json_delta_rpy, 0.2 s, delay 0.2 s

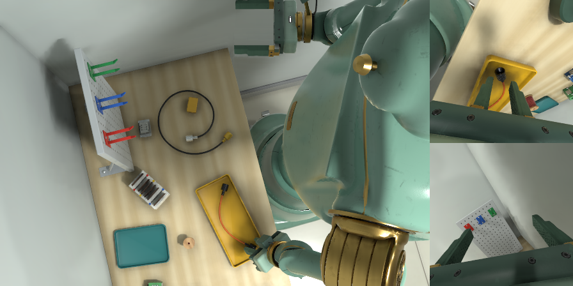R 289 -180 1199, 97 23 -7, 20 -94 -29, 110. L 113 283 792, 45 1 -89, 55 78 29, 30. Camera 244 235 2311, 3 -14 -99, -97 -25 0

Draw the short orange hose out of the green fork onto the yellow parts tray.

{"left": {"position": {"x": -8.9, "y": -0.3, "z": 38.7}}}
